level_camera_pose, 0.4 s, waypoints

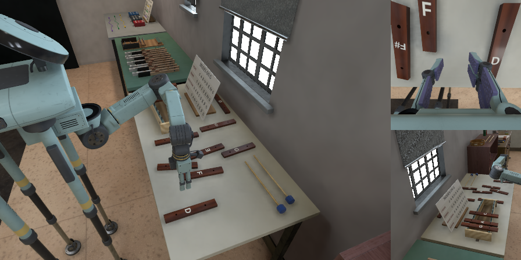R -59 749 592, -1 100 1, 34 1 -94, 50. Base. Camera 819, -1 63 77, 100 1 0
R485687398499600501534501406050 B500500500

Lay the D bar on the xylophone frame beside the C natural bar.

R494693373500600500534500406050
